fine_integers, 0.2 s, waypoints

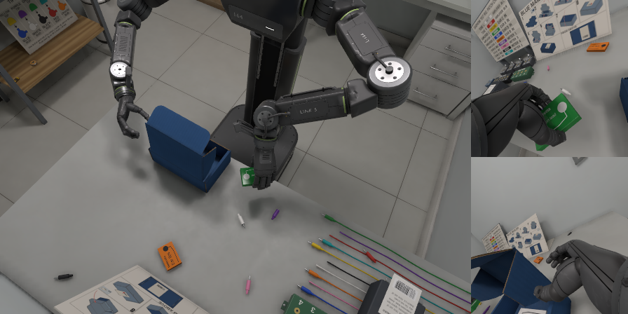R 569 -139 943, 6 96 -26, 100 -7 0, 44, tips 13 11 104, 17 68 106, 3 67 105, -10 67 102, -23 70 92. L 518 231 908, 2 -13 -99, -79 -60 6, 49, tips 13 -8 105, 18 -69 105, 4 -70 105, -10 -70 102, -23 -66 92. Base. Camera 921 375 1740, -44 -23 -86, -51 86 3
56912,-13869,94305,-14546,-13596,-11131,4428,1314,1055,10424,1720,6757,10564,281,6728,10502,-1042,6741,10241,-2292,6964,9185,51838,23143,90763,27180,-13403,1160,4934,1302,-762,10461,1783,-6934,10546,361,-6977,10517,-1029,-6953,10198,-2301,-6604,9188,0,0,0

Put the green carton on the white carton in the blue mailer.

56904,-13871,94294,-14552,-13589,-11132,4406,1302,1087,10422,1718,6751,10566,284,6744,10506,-1039,6759,10243,-2297,6972,9185,48256,16580,92005,25774,-15801,1122,3443,1365,-2944,10138,1746,-5661,10426,301,-6405,10420,-1084,-6552,10240,-2307,-6587,9190,-3,5,0
